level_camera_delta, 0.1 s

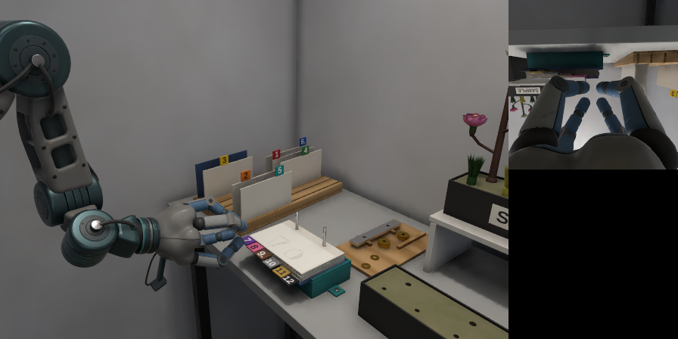R -50 382 655, 80 28 53, -22 -69 69, 25, tips 0 -22 157, 21 0 157, 0 22 157, -22 0 157. Base. Camera 471, -1 37 93, 100 2 0

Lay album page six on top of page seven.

R483493506492490502499t500500500i500500500m500500500r500500500
